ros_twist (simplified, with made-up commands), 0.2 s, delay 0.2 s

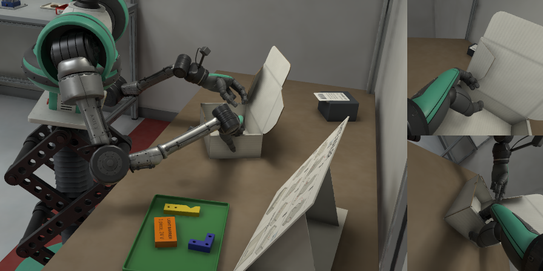R 475 -99 43, 33 25 -91, -8 97 23, 6, tips 15 35 124, 21 55 123, 5 57 123, -10 42 60, -22 40 57. L 510 79 117, 58 -57 -59, -70 -72 1, 33, tips 15 -22 124, 24 -68 125, 7 -72 126, -10 -40 67, -21 -39 60. Base. Camera 294 -1463 748, 6 90 -44, 100 -5 4

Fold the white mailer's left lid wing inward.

right_twist: {linear: {x: 0.000, y: 0.000, z: 0.000}, angular: {x: 0.00, y: 0.00, z: 0.00}}
right_gripper: {position: 0.000}
right_thumb: {thumb_x: 0.000, thumb_y: 0.000, thumb_z: 0.000}
right_index: {index_x: 0.000, index_y: 0.000, index_z: 0.000}
right_middle: {middle_x: 0.000, middle_y: 0.000, middle_z: 0.000}
right_ring: {ring_x: 0.000, ring_y: 0.000, ring_z: 0.000}
right_little: {little_x: 0.000, little_y: 0.000, little_z: 0.000}
left_twist: {linear: {x: -0.001, y: 0.002, z: 0.001}, angular: {x: 0.00, y: -0.02, z: 0.03}}
left_gripper: {position: 0.035}
left_thumb: {thumb_x: 0.000, thumb_y: 0.000, thumb_z: 0.000}
left_index: {index_x: -0.002, index_y: -0.006, index_z: -0.002}
left_middle: {middle_x: 0.000, middle_y: 0.000, middle_z: 0.000}
left_ring: {ring_x: 0.000, ring_y: 0.000, ring_z: 0.000}
left_little: {little_x: 0.000, little_y: 0.000, little_z: 0.000}
cmd_vel: {linear: {x: 0.000, y: 0.000}, angular: {z: 0.00}}
